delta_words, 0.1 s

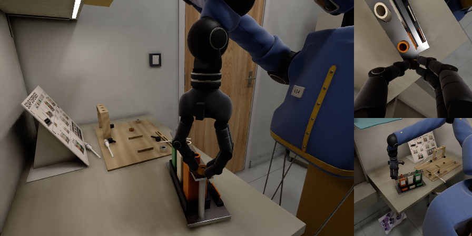R 56 237 378, 0 100 -1, 95 0 -32, 15, tips 0 -19 177, 15 18 178, -15 18 178. Base. Camera 401, 0 31 95, 100 0 0

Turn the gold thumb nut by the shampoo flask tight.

R right 1 down 1 away 2 cw 25 close 15t500509497i500495498m500495498 B500500500
